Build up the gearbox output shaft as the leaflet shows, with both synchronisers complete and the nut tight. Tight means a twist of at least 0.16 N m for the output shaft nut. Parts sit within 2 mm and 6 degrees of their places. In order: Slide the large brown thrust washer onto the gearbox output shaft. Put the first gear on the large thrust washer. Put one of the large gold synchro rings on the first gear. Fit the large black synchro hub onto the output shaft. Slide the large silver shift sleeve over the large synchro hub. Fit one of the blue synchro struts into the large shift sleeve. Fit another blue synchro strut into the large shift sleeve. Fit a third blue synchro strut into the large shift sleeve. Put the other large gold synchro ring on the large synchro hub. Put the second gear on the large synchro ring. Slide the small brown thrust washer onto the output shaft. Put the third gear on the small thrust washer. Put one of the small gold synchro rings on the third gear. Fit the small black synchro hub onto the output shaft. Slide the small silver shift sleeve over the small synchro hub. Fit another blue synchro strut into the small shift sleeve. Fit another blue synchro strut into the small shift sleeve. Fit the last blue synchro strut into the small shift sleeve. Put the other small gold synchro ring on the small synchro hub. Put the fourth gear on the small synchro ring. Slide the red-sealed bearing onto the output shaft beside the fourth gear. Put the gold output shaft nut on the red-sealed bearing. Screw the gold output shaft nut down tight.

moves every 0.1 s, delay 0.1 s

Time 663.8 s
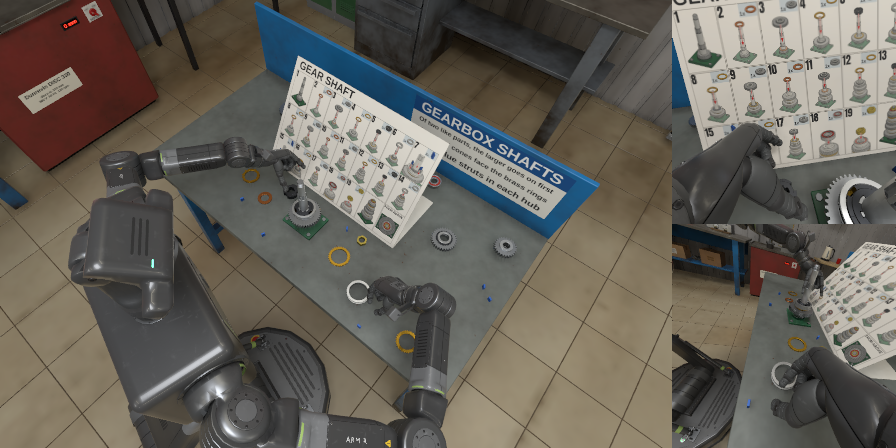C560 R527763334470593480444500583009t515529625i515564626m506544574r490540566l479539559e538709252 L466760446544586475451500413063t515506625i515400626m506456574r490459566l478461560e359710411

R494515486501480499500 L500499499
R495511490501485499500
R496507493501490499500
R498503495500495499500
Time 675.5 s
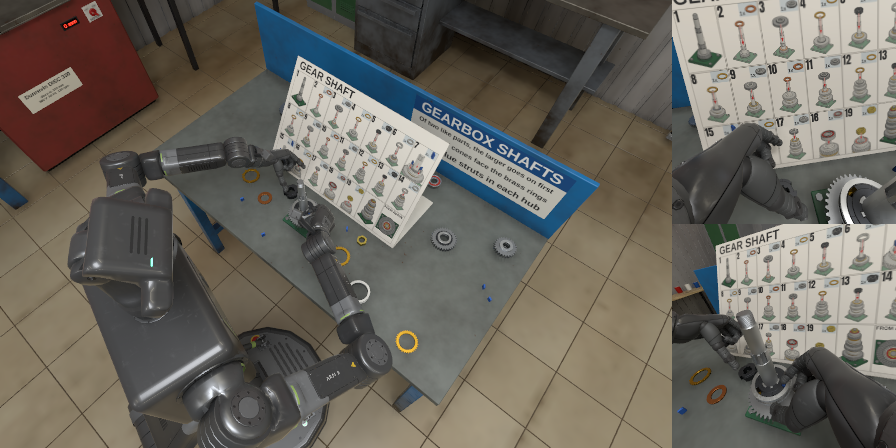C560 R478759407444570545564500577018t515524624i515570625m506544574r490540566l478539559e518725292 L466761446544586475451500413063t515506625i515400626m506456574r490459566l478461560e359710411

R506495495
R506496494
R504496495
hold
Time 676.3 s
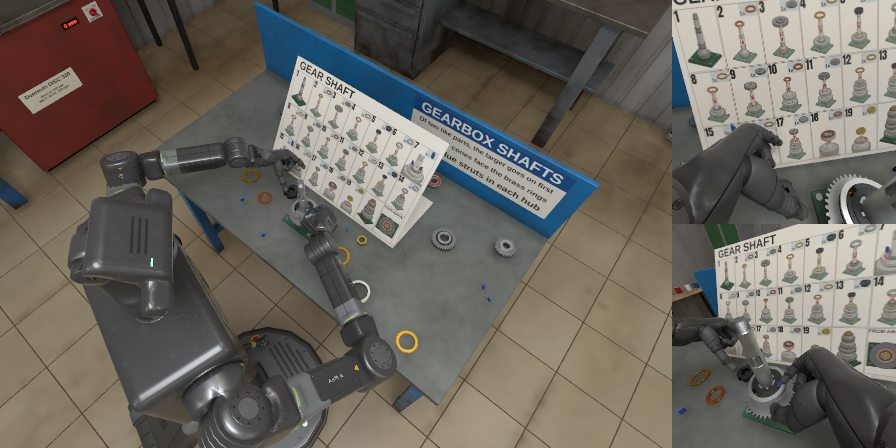C560 R480757406444570545564500577018t515524624i515570625m506544574r490540566l478539559e521723291 L467760446544587475451500413061t515505625i515402626m506456574r490459566l478461560e359710411

R507483496 L524479497501496501500t500490500i500510500
R514488492 L531474496501495502500t500491499i500509499
R525491487 L540471490501494503500t500491499i500509499
R533492483 L547471483502492503500t500490500i500510500
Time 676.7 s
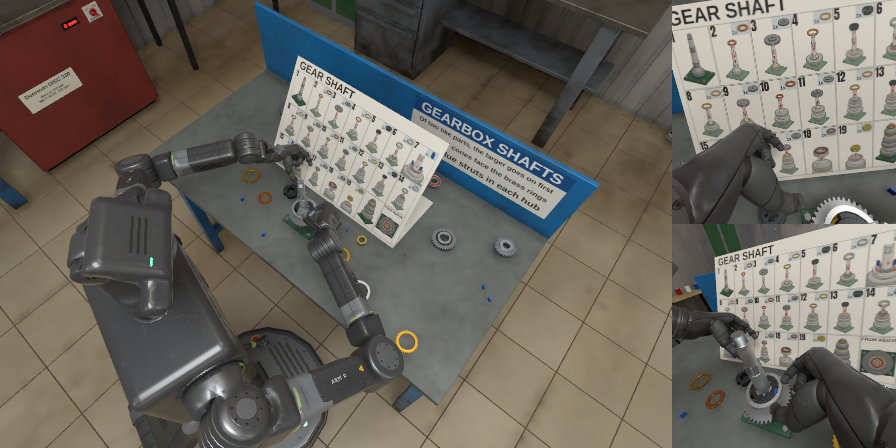C560 R486752403445570545564500577018t515524624i515570625m506544574r490540566l478539559e525719288 L479751445543588479457499410041t515492624i515415625m506456574r490459566l478461560e371717413

R543490479e524479475 L551474473502491503500t500489500i500513500
R550489475e526474471 L551480465502491503500t500490500i500512500
R553489473e525470469 L547490458501492504500t500491500i500512500
R554489472 L542498453501491504500t500491500i500505500
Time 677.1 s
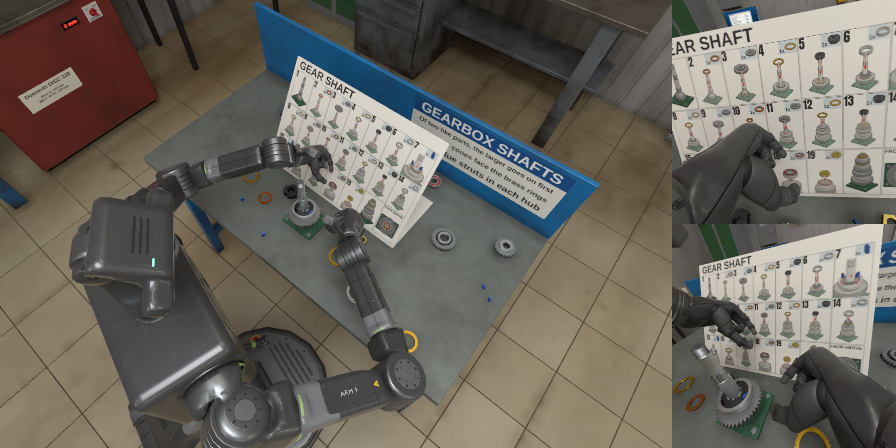C560 R505748394444570546564500577018t515524624i515570625m506544574r490540566l478539559e535710277 L499744433541590486468500405022t515480624i515429625m506456574r490459566l478461560e396727412

R554488473 L533510451502491504500t500491500i500505500
R554488473 L524522450502490504500t500500499i500504499
R552489474 L509535457501490504500t500494499i501512498m500500498r500500498l500500498e521520475
R550489475 L497542464501491503500t500497500i500502500m500501500r500501500l501500500
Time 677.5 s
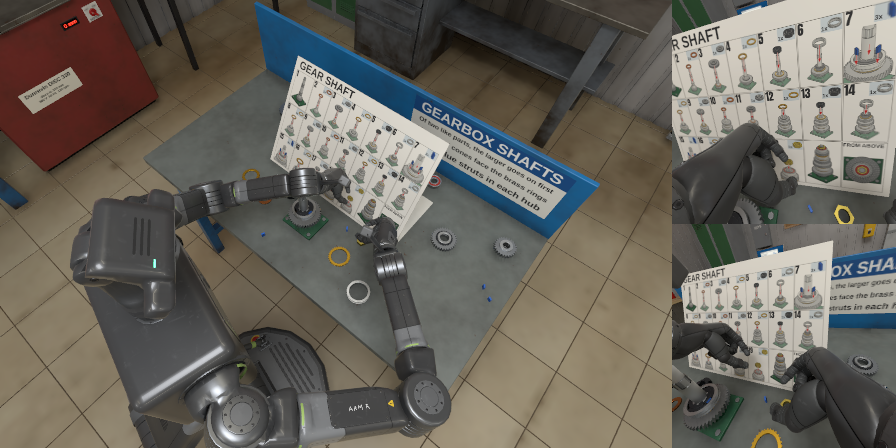C560 R527744384444570546564500577018t515524624i515570625m506544574r490540566l478539559e542698266 L510752414537593493481500402012t515474624i515437625m506456574r490459566l478461559e413735403

R543491479 L488541475501493503500t501494499i501504499m500500499r500500499l501500499
R533492483500499500500 L487535482500495502500t500501501i499496501m500500501r500500501l500500501
R524494487 L488526489500496501500t500498500i500502500
R516496491 L492517493500498501500t501492498i501508498m500500498r500500498l500500499
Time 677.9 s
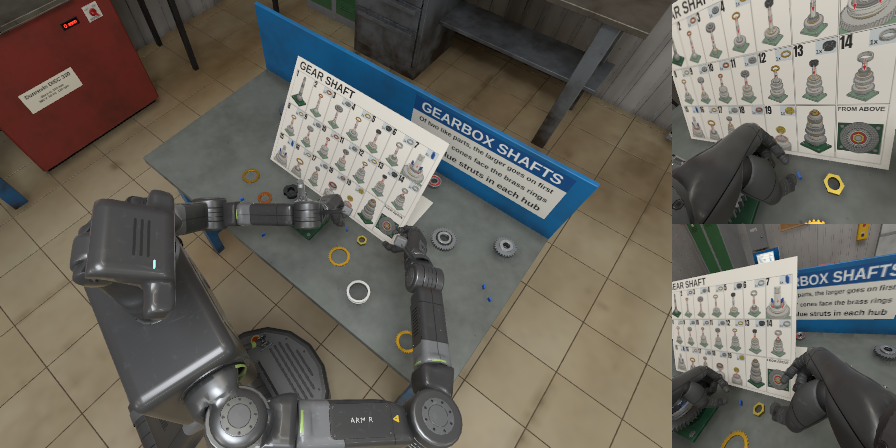C560 R542741377444569545563500577018t515524624i515570625m506544574r490540566l478539559e543695259 L505766406535594497489500401008t515470624i515438625m506456574r490460566l478461559e410741396

R507498496 L496508497t500501500i500498500m500500501r500500501l501500500
L498502499t499503501i499495501m500500501r500500501
hold
hold
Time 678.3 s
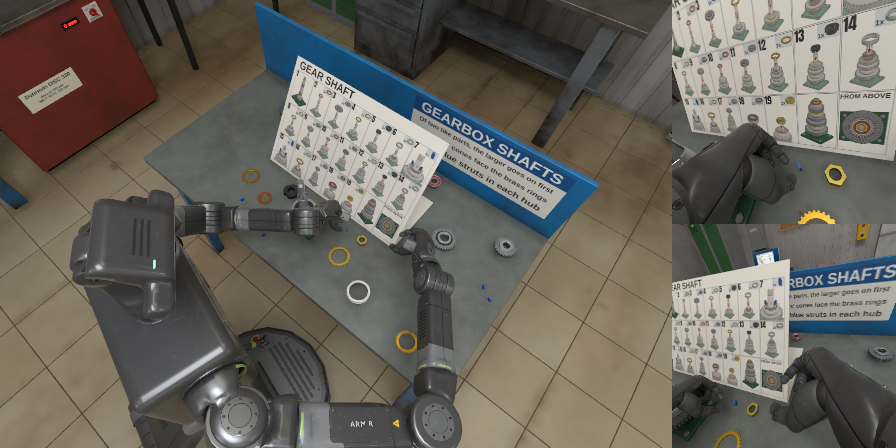C560 R544741376444569545563500578018t515524624i515570625m506544574r490540566l478539559e543696259 L504769405534594497490500401009t515471625i515437625m506456575r490460566l479461559e409742395

hold
hold
R498499500 L499499500
L499499501
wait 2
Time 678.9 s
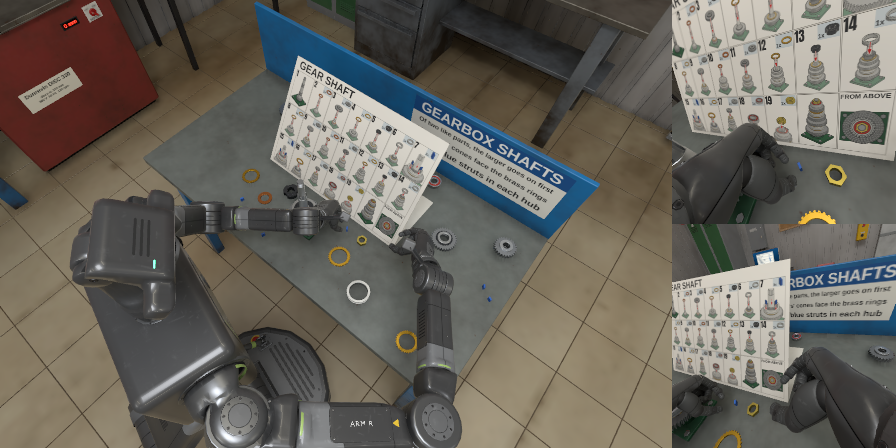C560 R544741376444569545563500578018t515524624i515570625m506544574r490540566l478539559e543696259 L504769406534594497490500401009t515471625i515436625m506456575r490460566l479461559e409742395

hold
L503503502
L508508505
L512514507
L512518508e508499499
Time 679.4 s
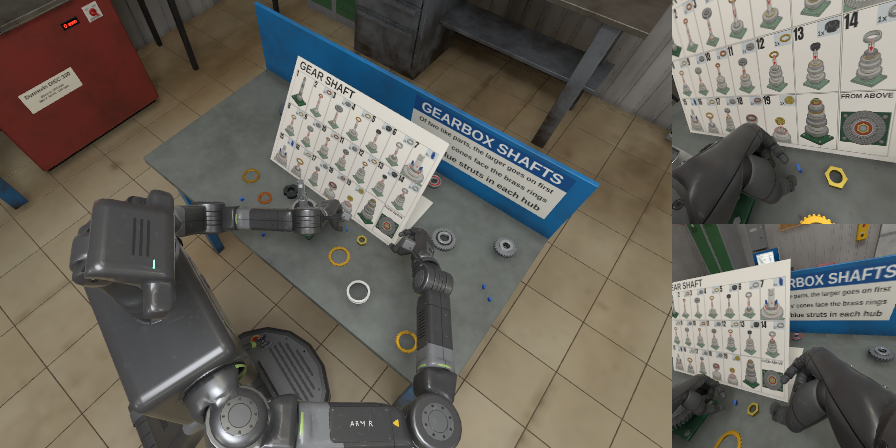C560 R544741376444570545563500578018t515524624i515570625m506544574r490540566l478539559e543696259 L506771407534594497490500401009t515471625i515436625m506456575r490460566l479461559e411742394

L508518506e505500500
L503514503e501501499
L500510500e500502497
L499506499e500501498
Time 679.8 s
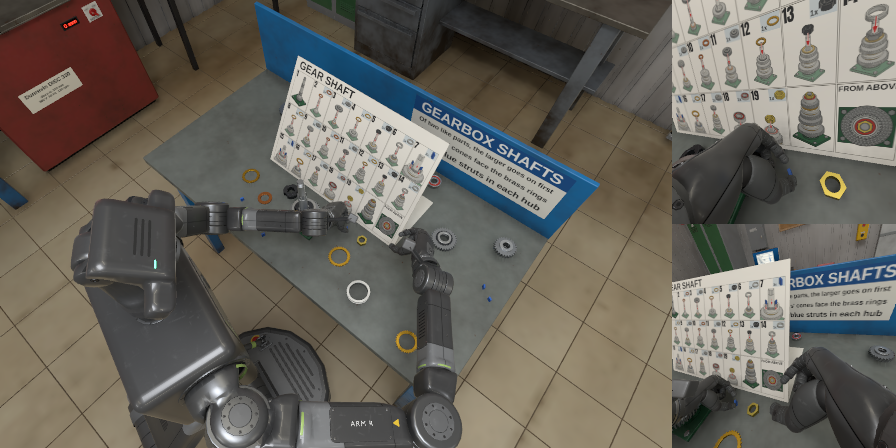C560 R544741376444569545563500578018t515524624i515570625m506544574r490540566l478539559e543696259 L509778409534594497490500401009t515471625i515436625m506456575r490460566l479461559e412742394

L499503499
hold
hold
Lt500496500i500502500
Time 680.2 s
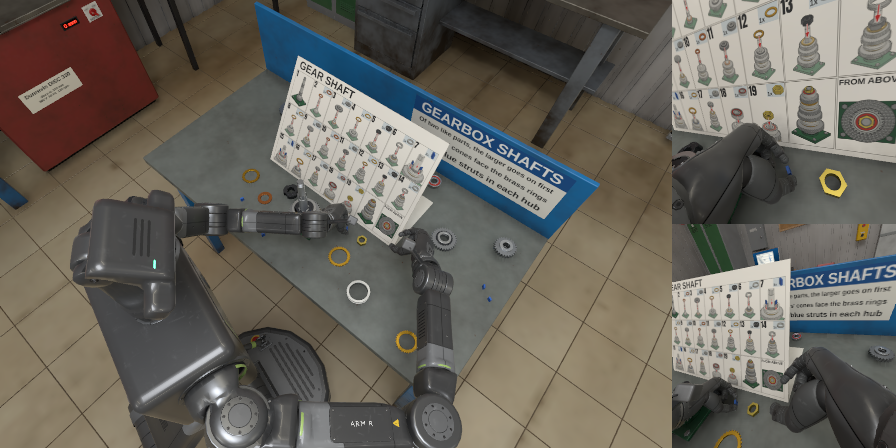C560 R544741376444569545563500578018t515524624i515570625m506544574r490540566l478539559e543696259 L509780409534594497490500401009t515471625i515436625m506456575r490460566l479461559e411742394

Lt500493500i500504500
Li500505500
Lt500494500i500505500
hold
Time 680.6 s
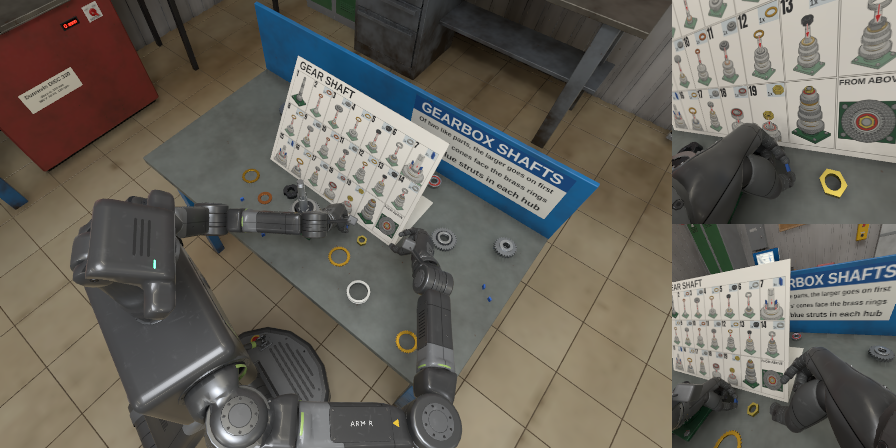C560 R544741376444569545563500578018t515524624i515570625m506544574r490540566l478539559e543696259 L509779409534594497490500401001t515465625i515440626m506456575r490460566l479461559e411742394

Lt501495498i501504498m500500499r500500499
Lt501494498i501506498m500500497r500500497l500500498
Lt501492498i501507498l500500497
Lm500500497r500500497
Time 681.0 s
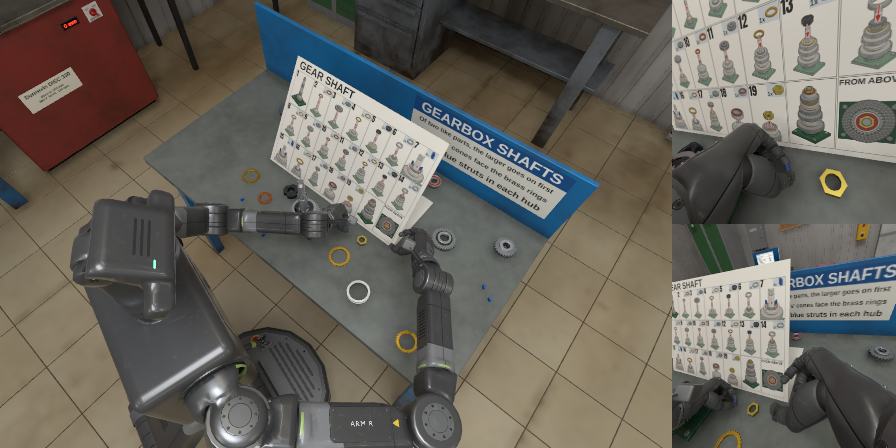C560 R544741376444569545563500578018t515524624i515570625m506544574r490540566l478539559e543696259 L509779409534594497490500401000t515464625i516441625m506456572r490460564l479461558e411742394

Li501507498m500500497r500500497l501500497
Lm500500497r500500497
hold
L500498500m500500497r500499498l500499499
L500495500
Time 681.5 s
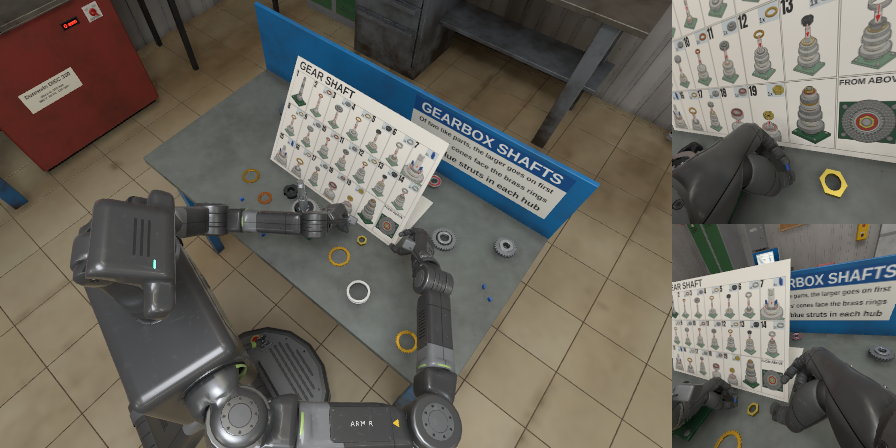C560 R544741376444569545563500578018t515524624i515570625m506544574r490540566l478539559e543696259 L509779409534594497490500401000t515464625i516441626m507456569r490460561l479461555e411742394

L499491499
L498487499
L496482496500498500500
L492474492500496500500
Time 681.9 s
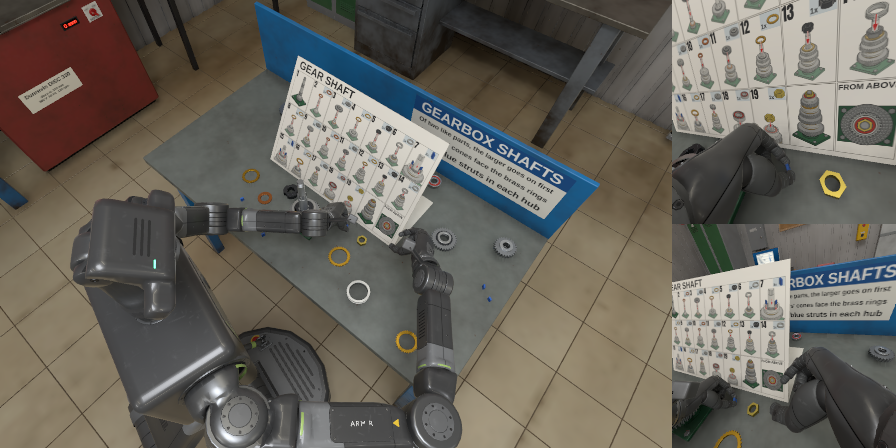C560 R544741376444569545563500578018t515524624i515570625m506544574r490540566l478539559e543696259 L509776409534594497490500400000t515464625i516441626m507456567r490459560l479460554e412742394

L486466485500494500500
L480460479500492500500e504500498
L473458475500490500500e504501497
L467460477500489500500
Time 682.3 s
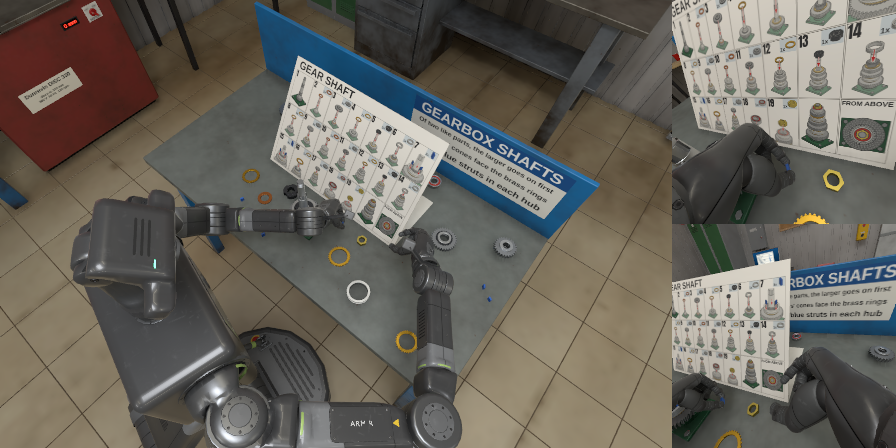C560 R544741376444569545563500578018t515524624i515570625m506544574r490540566l478539559e543696259 L503762403535594500499500400000t515464625i516441626m507456567r490459560l479460554e413742393

R499499500 L461468482500489500500e496518471
L453479492500488500500e485534437
L446491503500487501500e475533432
L443498516500487501500e469520454
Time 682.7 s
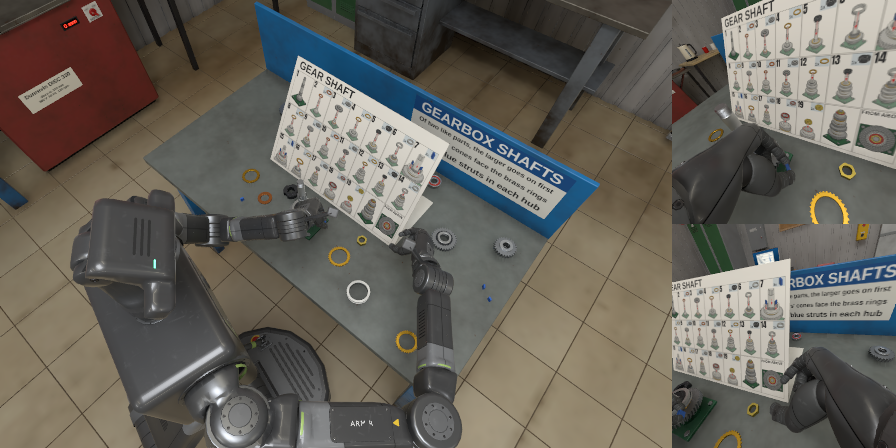C560 R544741376444569545563500578018t515524624i515570625m506544574r490540566l478539559e543696259 L487751397535593505515500401000t515464625i516441626m507456567r490459560l479460554e408752375

L452500527500488501500e471509480
L464501536500490501500e479503494
L476503536501491501500e489502493
L486510529501493501500e493502491
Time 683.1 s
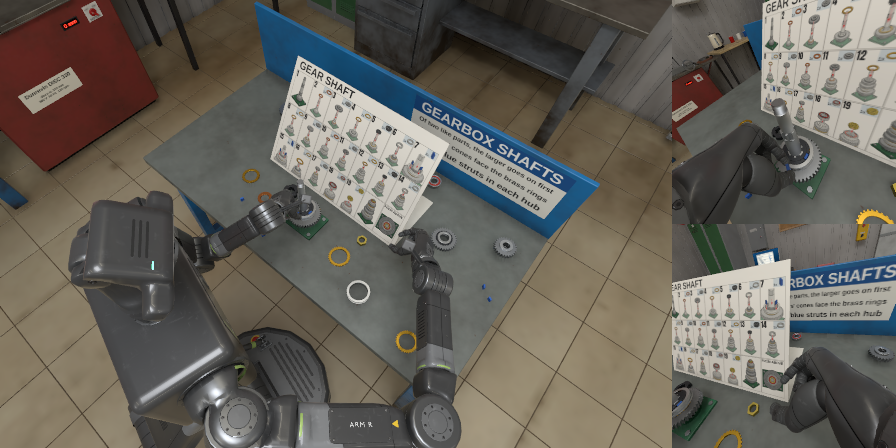C560 R544741376444569545563500578018t515524624i515570625m506544574r490540566l478539559e543696259 L470751408533594510530499405000t515464625i516441626m507456567r490459560l479460554e399754369

L495514518e495502492
L501515510500498500500e495501496
L502511504
L501506501
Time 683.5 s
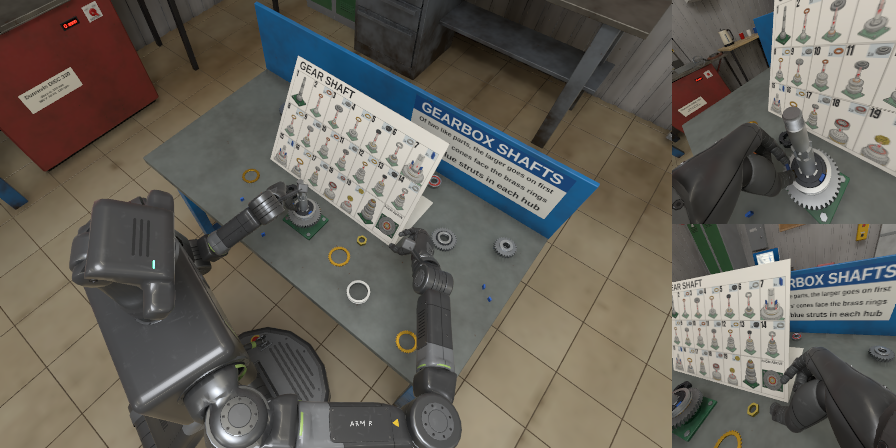C560 R544741376444569545563500578018t515524624i515570625m506544574r490540566l478539559e543696259 L468756415532594511535500406000t515464625i516441626m507456567r490459560l479460554e398755367

L500501500501500500500
hold
hold
L499501499
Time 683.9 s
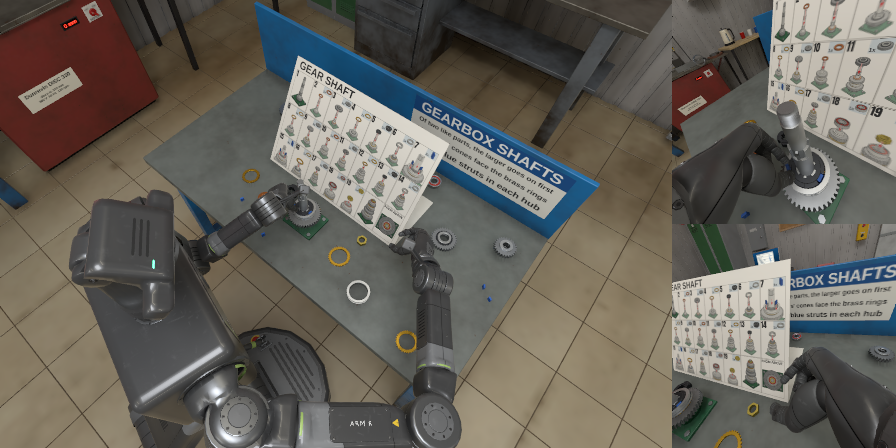C560 R544741376444569545563500578018t515524624i515570625m506544574r490540566l478539559e543696259 L468757415532594512535500406000t515464625i516441626m507456567r490459560l479460554e397755367

L499503498
L500504498
L500504499
L500504500
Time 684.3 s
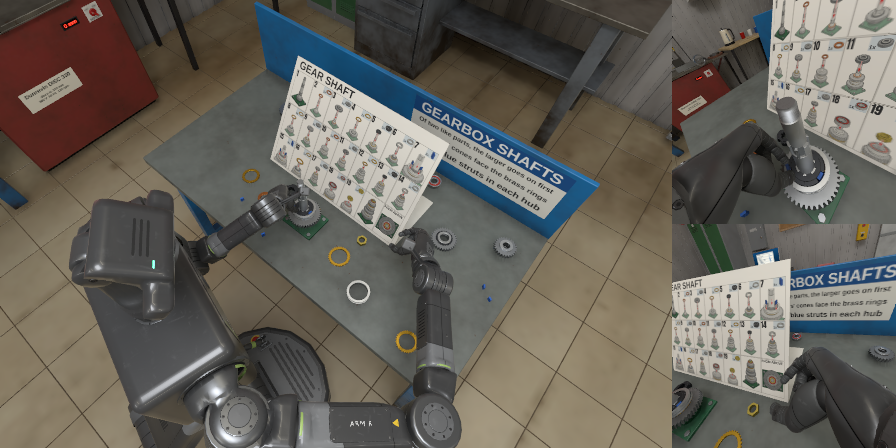C560 R544741376444569545563500578018t515524624i515570625m506544574r490540566l478539559e543696259 L468759415532594512535500406000t515464625i516441626m507456567r490459560l479460554e397755366

L499503500
hold
hold
L500499500
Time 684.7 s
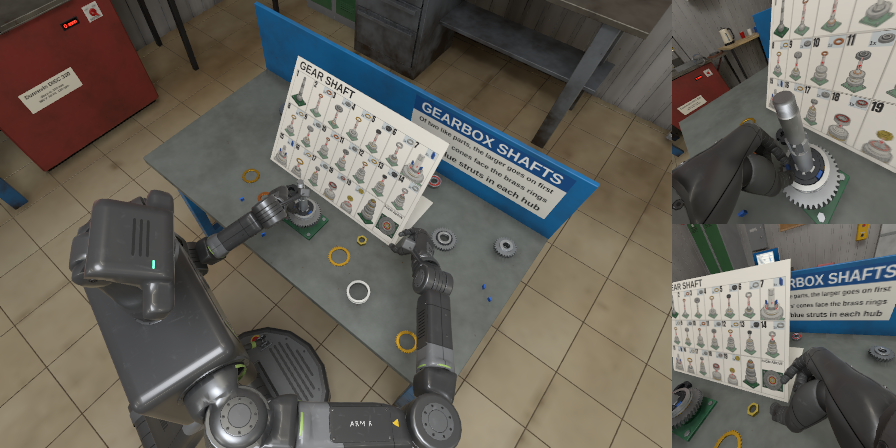C560 R544741376444569545563500578018t515524624i515570625m506544574r490540566l478539559e543696259 L468760415532594512535500406000t515464625i516441626m507456567r490459560l479460554e396755365

hold
hold
hold
Lt500495498i501505498r500499499l500500499
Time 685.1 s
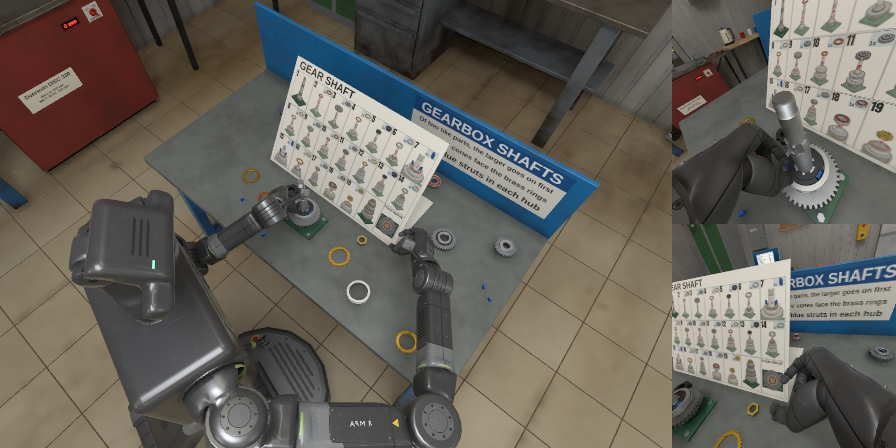C560 R544741376444569545563500578018t515524624i515570625m506544574r490540566l478539559e543696259 L469760415532594512535500406000t515464625i516441626m507456567r490459560l479460554e396755366

Lt500498500i500502500r500500499l500500499
Lt500501500i500499500r500501500l500500501
Lt500501500i500499500r500500501l500500501
Lt501502500i500498500
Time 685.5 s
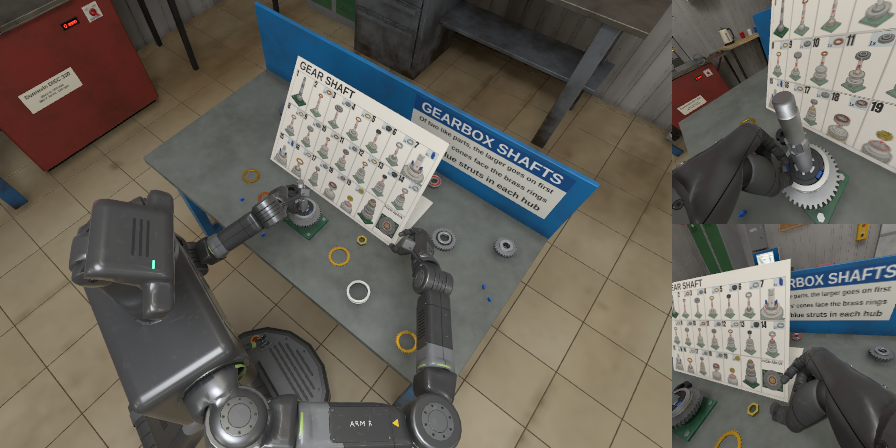C560 R544741376444569545563500578018t515524624i515570625m506544574r490540566l478539559e543696259 L469760415532594512535500406002t515465625i516440626m507456567r490459559l478460554e396755366

Lt500502500i499497500
Lt500504500i499496500
Lt500504500i500498500m500500502r500500502l500500502
Li500500499r500501503l501501503
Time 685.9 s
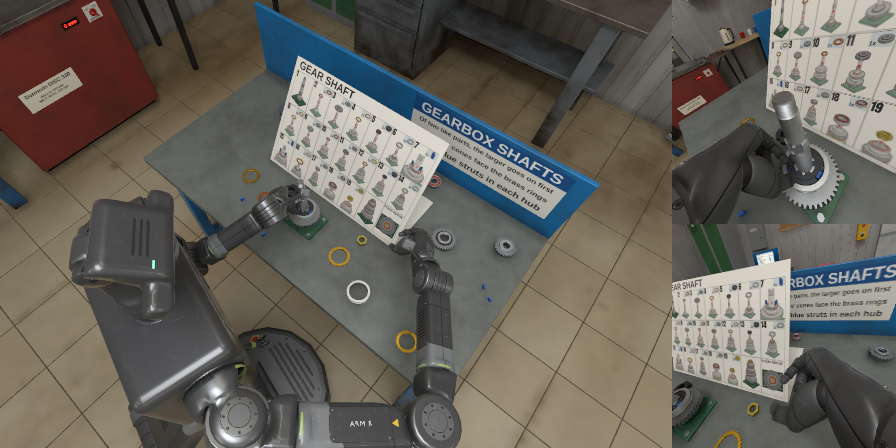C560 R544741376444569545563500578018t515524624i515570625m506544574r490540566l478539559e543696259 L469760415532594512535500406007t515468625i515436626m507456567r490459560l478460554e396755366

Lt500501499m500500502r500501505
Li500501500m500500502r500501503l501501503
Lt500499499m500500502r500500502l500500502
Lm500500502r500500501
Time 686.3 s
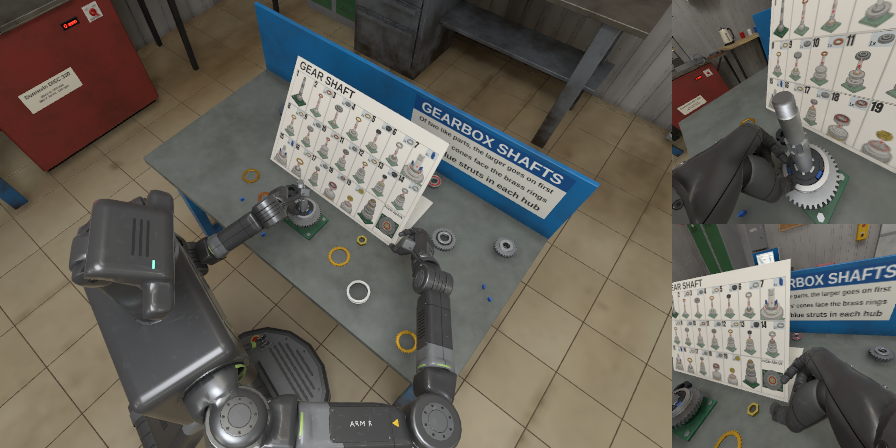C560 R544741376444569545563500578018t515524624i515570625m506544574r490540566l478539559e543696259 L469760415532594512535500406007t515469624i515437626m507456570r490460565l479461559e396755366

Lm500500502r500500501l500500501
Lm500500502
Lm499500502
L498495500m499500502
L497487499
L492480497m500500501
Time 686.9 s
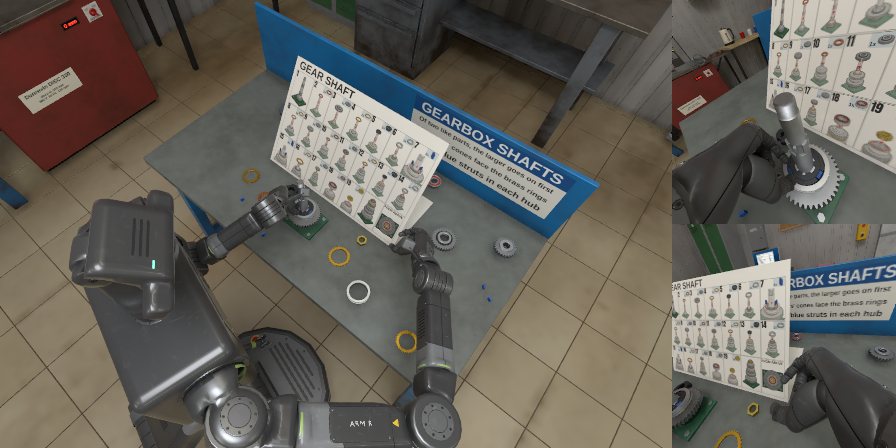C560 R544741376444569545563500578018t515524624i515570625m506544574r490540566l478539559e543696259 L468758415532594512535500406007t515469624i515437626m506456573r490460566l479461559e397755366

L485478495
L482482494500502500500t500502501i499499500
L484490495499505501500
L487498497499510502500t500501500i500499500e486501493
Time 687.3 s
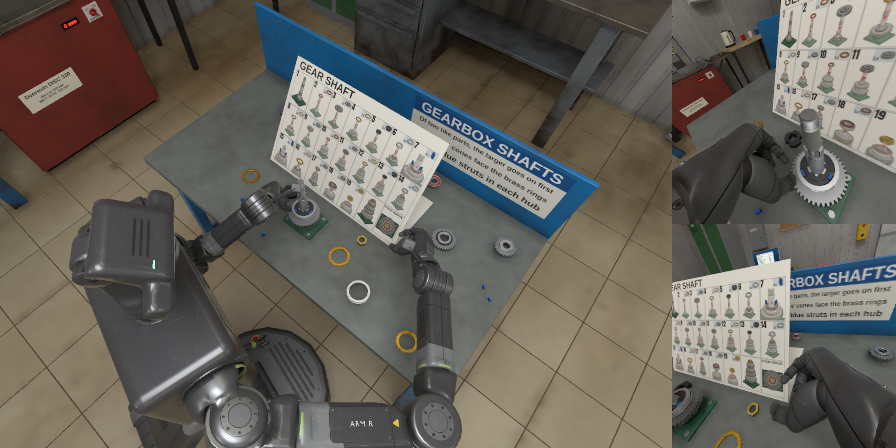C560 R544741376444569545563500578018t515524624i515570625m506544574r490540566l478539559e543696259 L462751413533594511532500405009t515470625i515437626m506456574r490460566l479461559e395755367

L487503498499516503500e477500491
L485507497500521503500e464496496
L482510497500525503500e451490504
L480513497500528504500
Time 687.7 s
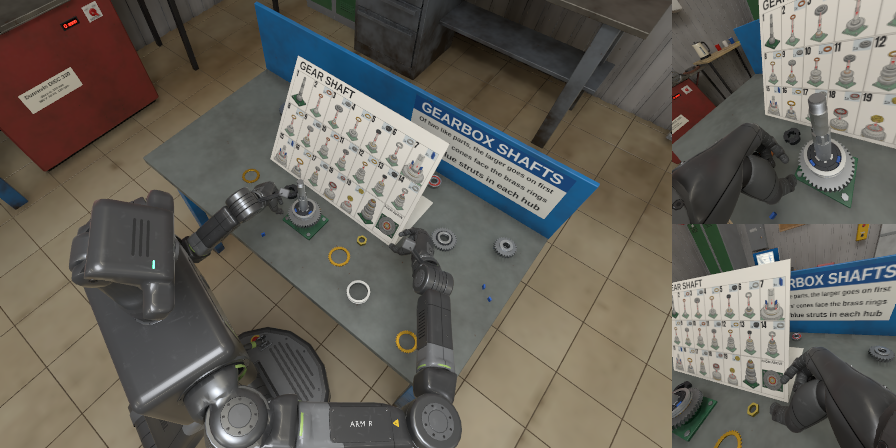C560 R544741376444569545563500578018t515524624i515570625m506544574r490540566l478539559e543696259 L457754411530595502505500400009t515470624i515436626m506456574r490460566l479461559e381753365

L480512497500529504500
L481512496501529504500
L481512496501529504500
L481512496502529504500
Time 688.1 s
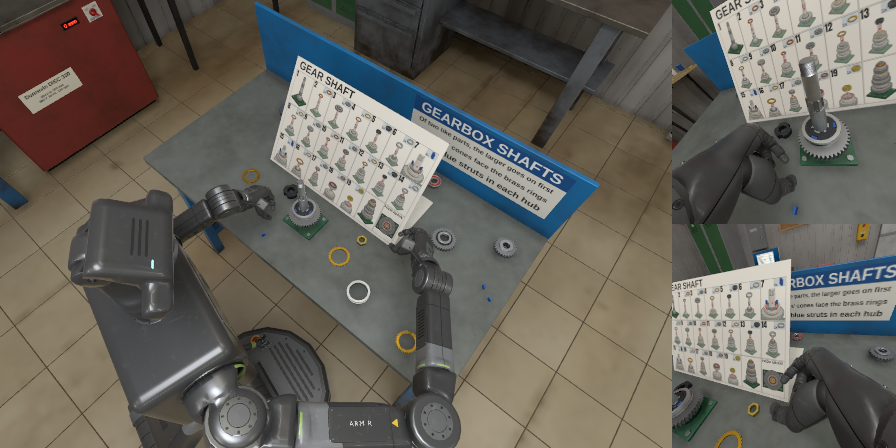C560 R544741376444570545563500578018t515524624i515570625m506544574r490540566l478539559e543696259 L449760409522597492465500406009t515470624i515436626m506456574r490460566l479461559e359744368

L481512496502529503500
L482512495502529503500
L482512495502528503500
L484511495503526503500
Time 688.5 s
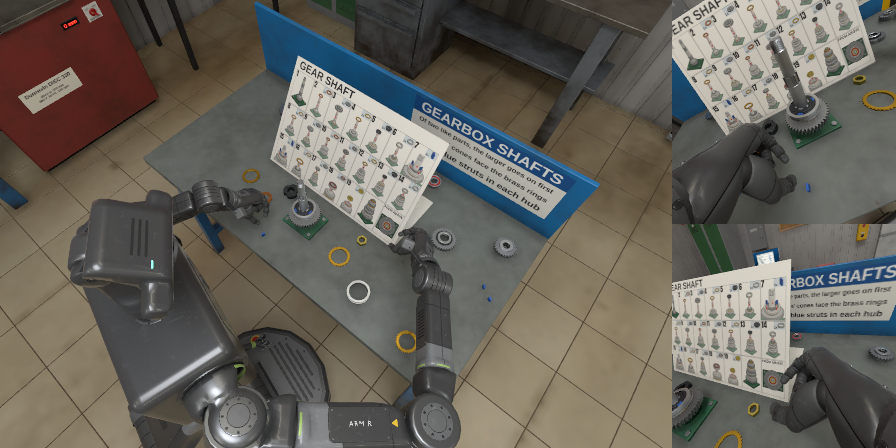C560 R544741376444570545563500578018t515524624i515570625m506544574r490540566l478539559e543696259 L441765407513598487431500427009t515470624i515436626m506456574r490460566l479461559e343729373

L486510496503522502500
L490507497502517501500
L493505498501511501500
L496502499501507500500
